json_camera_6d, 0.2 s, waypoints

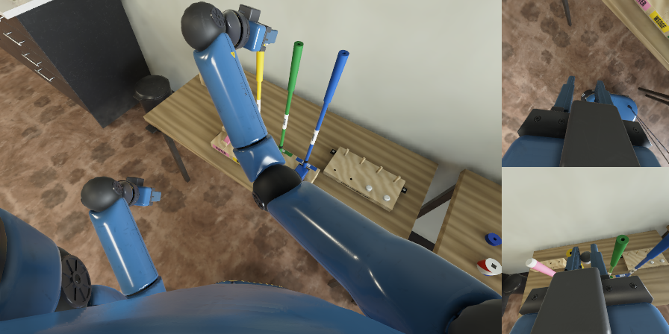R 39 -320 595, 54 -36 76, 80 51 -32, 21. L -308 86 749, 4 13 99, 99 10 -6, 40. Base. Camera 872, 0 -52 -85
{"right": {"position": [0.039, -0.320, 0.595], "rotation": [0.273, -0.779, -0.564, 0.797, 0.512, -0.321], "gripper": 0.021}, "left": {"position": [-0.308, 0.086, 0.749], "rotation": [0.102, -0.987, 0.124, 0.994, 0.096, -0.057], "gripper": 0.040}, "base": [0.000, 0.000, 0.000]}

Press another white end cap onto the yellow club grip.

{"right": {"position": [0.028, -0.353, 0.606], "rotation": [0.278, -0.780, -0.560, 0.802, 0.509, -0.312], "gripper": 0.000}, "left": {"position": [-0.308, 0.086, 0.749], "rotation": [0.103, -0.987, 0.124, 0.994, 0.096, -0.058], "gripper": 0.040}, "base": [0.000, 0.000, 0.000]}
